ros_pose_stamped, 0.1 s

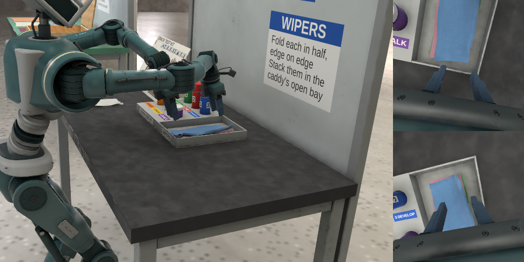R 627 -156 973, 28 -3 -96, -14 -99 -1, 50. L 443 -128 973, 28 -3 -96, -14 -99 -1, 50. Base. Camera -383 -1493 1500, 53 77 -35, 83 -55 5
right_pose: {position: {x: 0.6272, y: -0.1563, z: 0.9727}, orientation: {x: 0.988, y: -0.069, z: 0.141, w: 0.006}}
right_gripper: {position: 0.0501}
left_pose: {position: {x: 0.4429, y: -0.1280, z: 0.9726}, orientation: {x: 0.987, y: -0.070, z: 0.143, w: 0.006}}
left_gripper: {position: 0.0499}
base: {forward: 0.0000, left: 0.0000, turn_left: 0.000}

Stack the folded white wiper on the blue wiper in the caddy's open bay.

right_pose: {position: {x: 0.5990, y: -0.1493, z: 0.9787}, orientation: {x: 0.988, y: -0.069, z: 0.139, w: 0.006}}
left_pose: {position: {x: 0.4147, y: -0.1210, z: 0.9796}, orientation: {x: 0.987, y: -0.070, z: 0.141, w: 0.006}}
base: {forward: -0.0001, left: 0.0002, turn_left: 0.000}
